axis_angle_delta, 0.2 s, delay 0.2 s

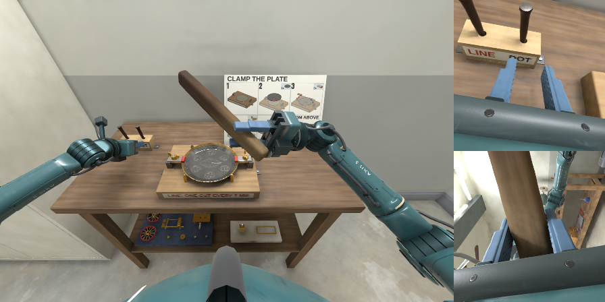R 415 -23 267, -16 98 14, 19 17 -97, 41. L 617 348 83, 85 -6 -52, -7 -100 0, 34. Base. Head 0 41. Camera 114 0 482, 76 0 -66, 0 -100 0

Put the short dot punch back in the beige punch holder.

right position: 0.0 0.0 0.1; rotation: 0.68 -0.74 0.00 0.4; gripper: 3.2
left position: -9.0 -1.5 3.6; rotation: -0.01 -0.04 -1.00 11.5
base: 0.0 0.0 0.0
